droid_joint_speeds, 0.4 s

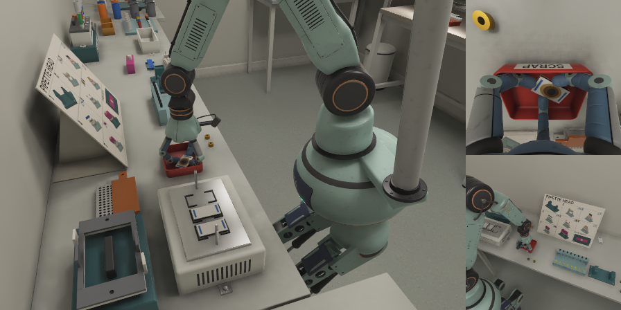R joints 10 18 125 4 26 -80, 356 -67 3, 1 0 -100, 40 92 0, 30, tips 0 -21 131, 21 12 132, -20 11 131. Torso joints 192. Base. Camera 351 721 587, -13 -80 -59, -99 16 0

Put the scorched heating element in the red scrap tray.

[0.00, 0.00, 0.00, 0.00, 0.00, 0.00, 0.76, 0.000, -0.008, 0.001, 0.022, 0.008, 0.007, -0.019, 0.007, 0.005, 0.000, 0.000, 0.000, 0.000]
